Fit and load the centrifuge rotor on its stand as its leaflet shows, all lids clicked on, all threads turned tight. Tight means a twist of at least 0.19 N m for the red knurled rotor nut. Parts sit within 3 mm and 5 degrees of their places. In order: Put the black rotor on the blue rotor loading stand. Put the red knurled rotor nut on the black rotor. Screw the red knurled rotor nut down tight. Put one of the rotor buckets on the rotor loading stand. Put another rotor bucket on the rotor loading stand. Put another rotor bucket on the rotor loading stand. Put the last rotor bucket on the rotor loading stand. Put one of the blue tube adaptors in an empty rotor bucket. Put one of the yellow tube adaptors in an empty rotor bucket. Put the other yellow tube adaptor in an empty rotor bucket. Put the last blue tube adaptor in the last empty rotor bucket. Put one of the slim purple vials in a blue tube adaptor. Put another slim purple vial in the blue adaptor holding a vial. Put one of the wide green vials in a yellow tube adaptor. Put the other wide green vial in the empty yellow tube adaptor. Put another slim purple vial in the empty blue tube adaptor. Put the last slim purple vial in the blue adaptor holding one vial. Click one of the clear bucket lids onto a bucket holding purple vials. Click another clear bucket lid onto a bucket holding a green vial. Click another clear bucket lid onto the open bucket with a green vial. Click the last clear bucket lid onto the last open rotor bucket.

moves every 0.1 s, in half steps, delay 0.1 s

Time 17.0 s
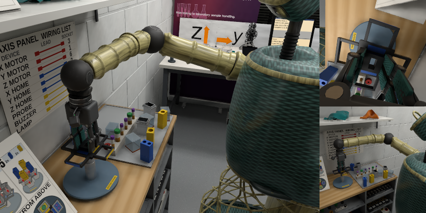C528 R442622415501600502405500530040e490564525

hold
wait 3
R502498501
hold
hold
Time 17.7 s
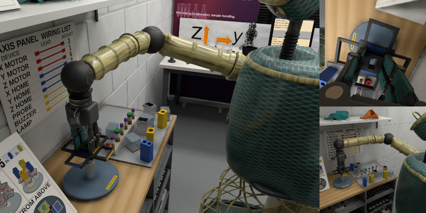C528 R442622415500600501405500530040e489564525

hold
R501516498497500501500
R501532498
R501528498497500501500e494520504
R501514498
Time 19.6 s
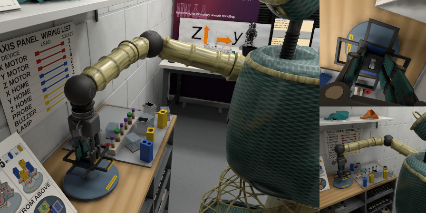C528 R442632415500600500405500530040e488569526

R500502500500500500506
R500500500
hold
hold
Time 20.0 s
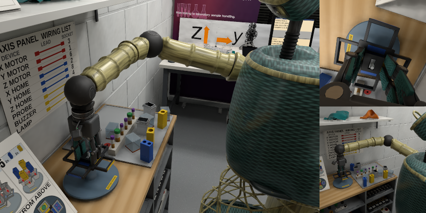C528 R442633415500600500405500530046e488569526

hold
R500484500e500500500
R501468503500502500500
R501458513500514500500
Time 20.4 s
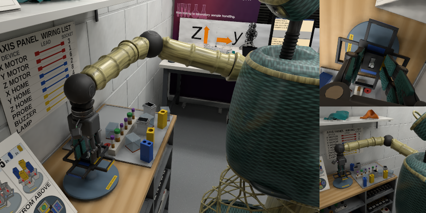C528 R442629415500600499405500531046e488568527

R501456526500528500489
R502472541500542500500e510478536
R503496550500554500500e509490546
R503510555500558500500e510490548
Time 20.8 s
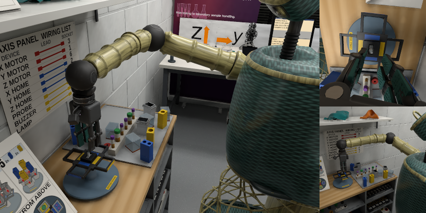C528 R442624423499600500418500558035e491563534

R502510554501558498500e512490549
R503510555501558498500e512490547
R503512555500558500500e512490547
R503514555500558500500e514492548
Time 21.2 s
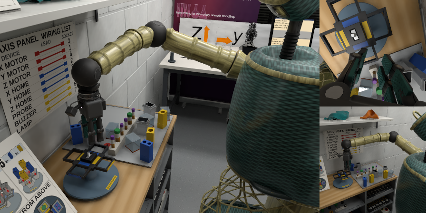C528 R443626435500600500451500587035e493561544

R502512554498558499500e515490546
R502512554500558500500e516490544
R503510555501558498500e516488542
R504512553501558498500e518490543
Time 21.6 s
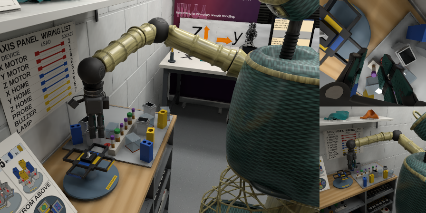C528 R443629446500600500488500599035e496559552

R504512553500558500500e519490541
R502512552500558500500e519490541
R503510550500554500500e518488537
R501506537500540500500e514492526
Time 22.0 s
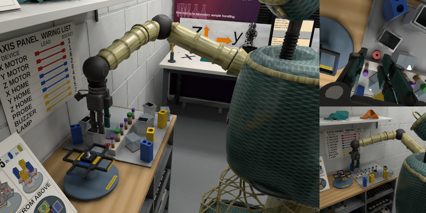C528 R444632457500600500531501595035e500557561

R502504522501524498500
R501504509501512498500
hold
hold
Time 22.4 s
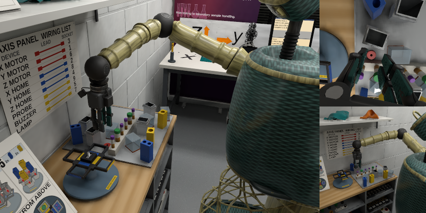C528 R444633462501600500546500589035e502556565

R500498500
R500502500500500500503
R503514499500500500503
R505532498500498500503
R503558497e490530503
R502576501e487542501
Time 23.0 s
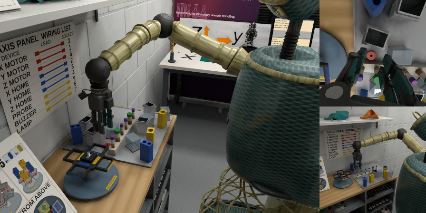C528 R445637461500600500546500589038e501559565

R500578500e487538500
R500566500e490532498
R501546498e494524500
R503530499
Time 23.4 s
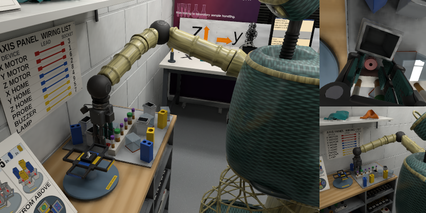C528 R445653461501600500546500589038e499566565

R500512500
hold
hold
R500500500500500500487
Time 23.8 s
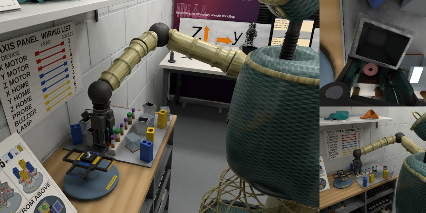C528 R445656461501600500546500589038e498567565

hold
hold
hold
hold
R500500500500500500492
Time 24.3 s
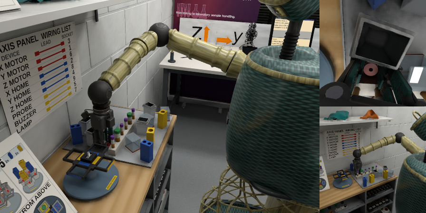C528 R445656461501600500546500589030e498567565

hold
hold
R500484500
R500466500
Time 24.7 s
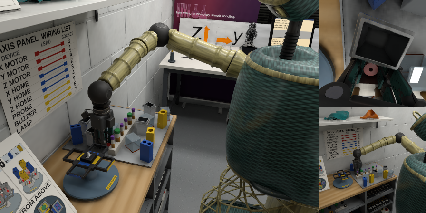C528 R445656461501600500546500589030e499566565

R503446499e509476505
R503436497e511472506
R500432494500492500500e509470499
R498434489500480500500e507472494
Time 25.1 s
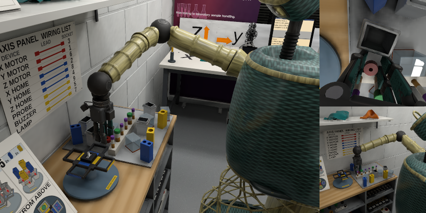C528 R445644461500600499545500589030e501560565

R500446477500464500500e499484485
R501460468500450500500e493494478
R498470465500444500500e488504474
R498478465500442500500e486508474
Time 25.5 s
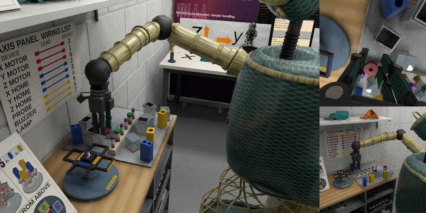C528 R445634457500600499522501598030e500558563

R500486464500442500500e486510474
R500490464500442500500e486512474
R500490464502442501500e488510474
R500490464500442500500e487512472
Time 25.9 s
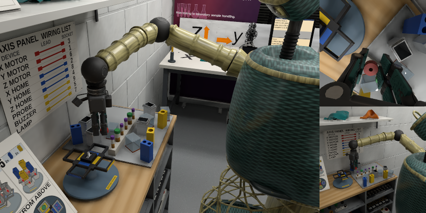C528 R445630448501600500472501596030e497560555

R499490463500440500500e487514472
R498490465500440500500e489510472
R500492464500442500500e491506473
R500490464499442502500e489510472
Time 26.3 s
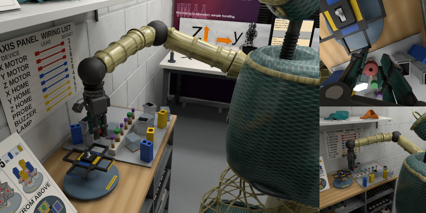C528 R444628440501600500433501574030e494563549

R500490464499442502500e489514472
R500490464500442500500e490510469
R500490464500442500500e490510469
R500490464500442500500e490508469
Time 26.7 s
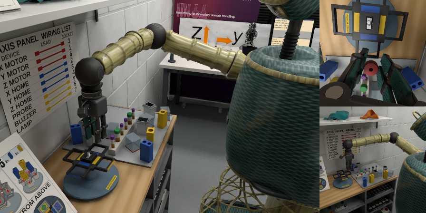C528 R444625433500600500408500538030e492565542

R500490466500442500500e492506469
R500490464500442500500e493506468
R500490464500442500500e493508468
R499490463500440500500e493510468
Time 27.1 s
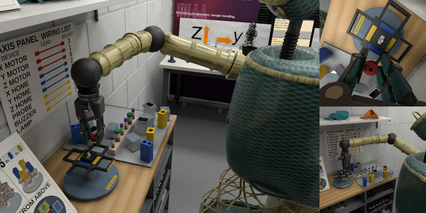C528 R444623425501600500400500495030e490567535

R498490465499440502500e493510468
R500492464499442502500e493506466
R500494466502444501500e495510468
R501496468500448500500
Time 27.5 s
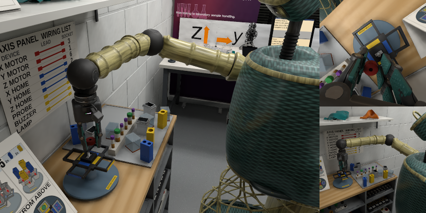C528 R444622418500600500410500457030e489568530

R500508477500462500500
R500516487500478500500
R502514494500490500500
R501504498
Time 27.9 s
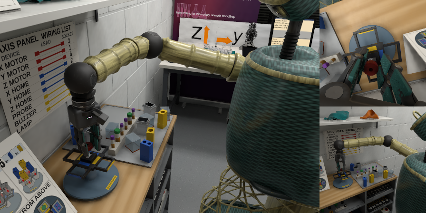C528 R444623413500600500426500432030e488570525

hold
hold
R500506500
R500510500498500499500
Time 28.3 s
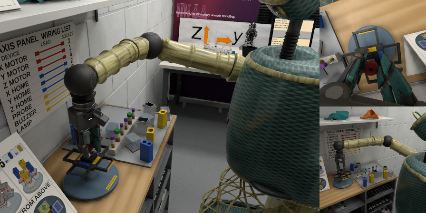C528 R444623413500600500427500432030e488570525

R502514501
R502514501e497516503
R500514500
R500514500
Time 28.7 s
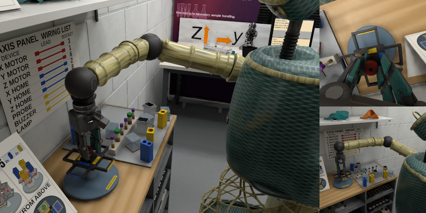C528 R444627413500600499427500432030e487573526

R500510500
hold
hold
R500502500500500500510
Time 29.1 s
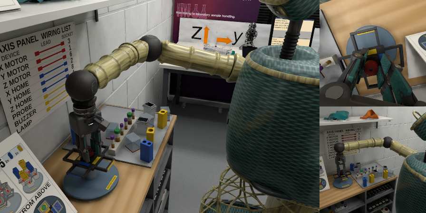C528 R444628413500600499427500432030e487573526

R500502500500500500508
hold
hold
R496498505
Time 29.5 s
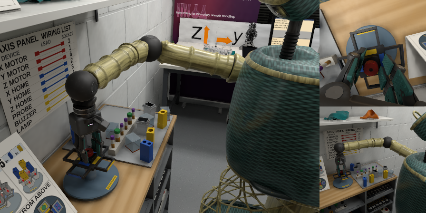C528 R444628413500600499427500432038e487574526

R487498512
R486496514500476500500e500506511
R493498508500436500500e498514506
R499500502501410503500e497514501
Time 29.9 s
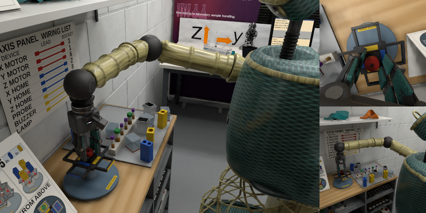C528 R442628415500600499432500427038e487574527

R500500500501400503500e498510499
R502500501500398500500e497514501
R500500500500400500500e497516501
R500500500500400500500e499514504
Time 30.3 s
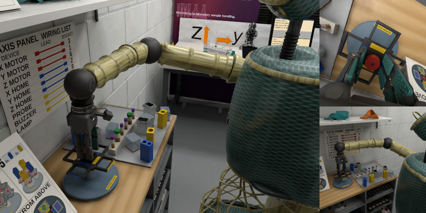C528 R442628415500600499506499400038e487578527

R500498500500400500500e498512499
R502498501500408500500e498510499
R502502501500446500500
R500500500500482500486
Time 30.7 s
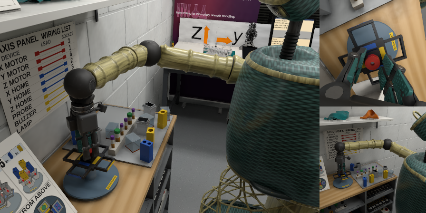C528 R442628415500600499565499424038e486580527

hold
hold
hold
hold
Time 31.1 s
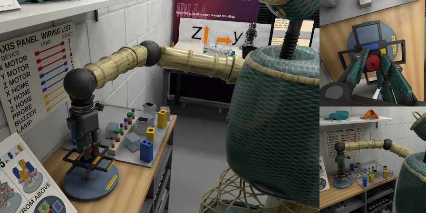C528 R442628415500600499571499429029e486580527

R500500500500500500494
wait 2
R501502498500544500500e500500500
R501504498500586500500
R501504498500600500500e502490501
R501504498500602500500e501494498
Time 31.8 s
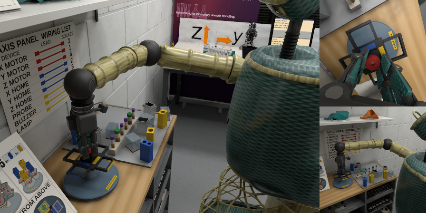C528 R442628415500600499545499411029e487578527

R501502498500602500500e503488499
R501502498500602500500e503486499
R501502498500602500500e503488499
R501502498500602500500e503486499
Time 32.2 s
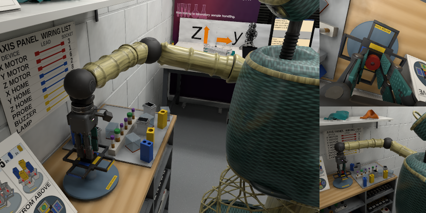C528 R442628415500600500461499408029e487575527

R501502498500602500500e503486499
R501502498500602500500
R501502498500602500500e504482500
R501502498500602500500e504488501
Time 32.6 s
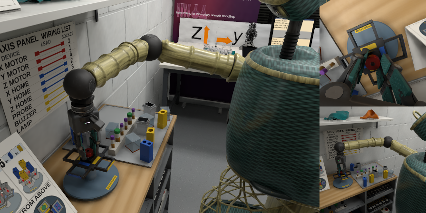C528 R442628415500600500408500461029e488571526

R500502500500602500500e504486501
R500502500499602502500
R500500500499604502500e504480500
R500500500500604500500
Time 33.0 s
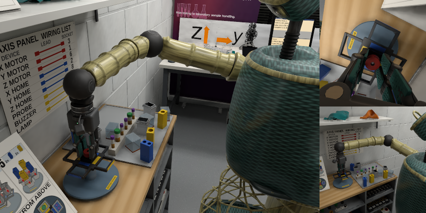C528 R442628415500600500404500527029e488568526

R500500500500602500500e506476496
R500500500500602500500e506478496
R500500500500602500500e506478496
R500500500500602500500
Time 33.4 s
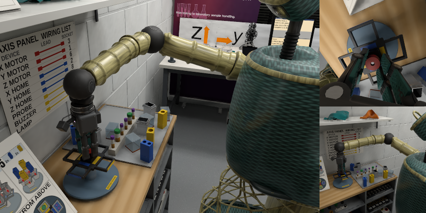C528 R442628415500600500459500591029e490562525

R500500500500602500500e508472496
R500500500500602500500e508476496
R500500500500602500500e508474495
R500500500500602500500e510470491
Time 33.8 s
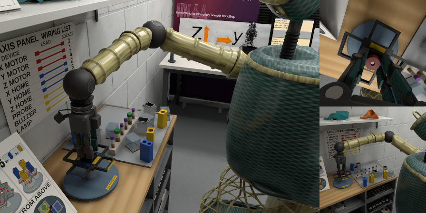C528 R442628415501600499525500597029e491557525

R500500500500602500500e512466491
R500500500500602500500e512466490
R500500500500602500500e512466490
R500500500500594500500e513468488
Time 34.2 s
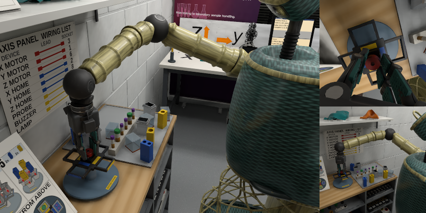C528 R442628415501600499590500544029e494549522

R500500500500560500500
hold
hold
hold
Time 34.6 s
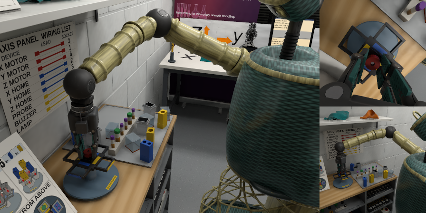C528 R442628415500600499600500509029e496546521

R500498500502500501510
R500498500502500501509
R500498500500500500500
hold
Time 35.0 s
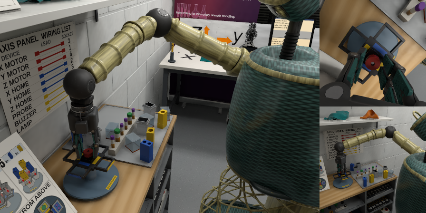C528 R442628415500600499600500509038e496545520

R500502500500476500500e493514506
R500502500500436500500
R500500500500408500500e486534514
R500498500500400500500e486538514
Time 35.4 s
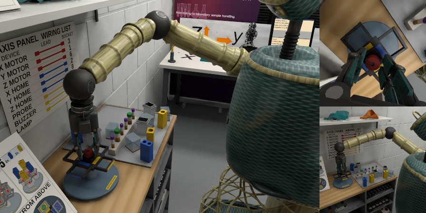C528 R442628415500600499592500540038e495548522

R500500500500398500500e488536510
R500502500502398501500e490532509
R501500498502398501500e491530507
R501500498500398500500e491530507
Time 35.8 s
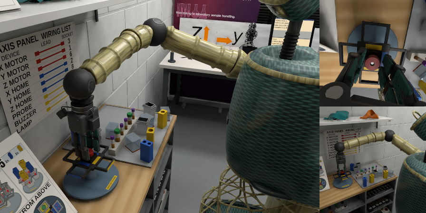C528 R442628415500600500529500596038e491557525

R500500500500398500500e492528505
R500502500500398500500e490530503
R501500498502398501500e494524504
R501500498500398500500e493524502
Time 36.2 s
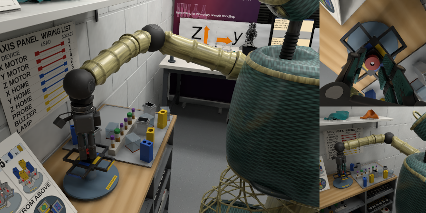C528 R442628415500600499463501593038e490562526

R501500498500398500500e493526502
R500500500500398500500e495522502
R500500500502398501500e497518503
R502500501502398501500e496518500
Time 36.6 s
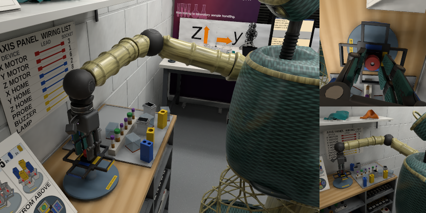C528 R442628415500600500405500532038e488568526

R503500499500398500500e495522502
R501500498500398500500e496520500
R500500500500398500500e496520500
R500500500500398500500e497520503
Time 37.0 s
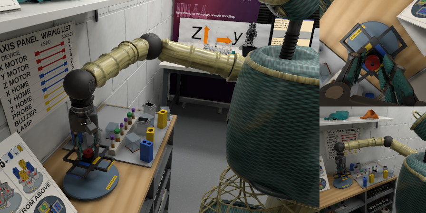C528 R442628415500600500410500457038e488573527

R502500501500398500500e497518503
R502500501500398500500e497514501
R500500500500398500500e497516501
R500500500500398500500e497518501
